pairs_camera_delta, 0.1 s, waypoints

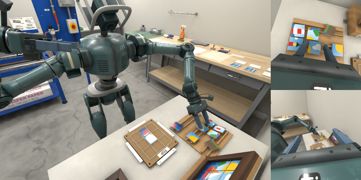R -189 -127 383, 95 0 30, 28 34 -90, 110. L 370 183 712, 36 93 -3, -83 30 -46, 54. Base. Camera 603, 1 -82 -57

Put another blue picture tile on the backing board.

R: position x=+0 y=+0 z=+0 | L: position x=+0 y=+8 z=+6 rotation rx=-0.2 ry=+0.1 rz=-0.2 | base forward=-1 left=+0 turn_left=+0.0
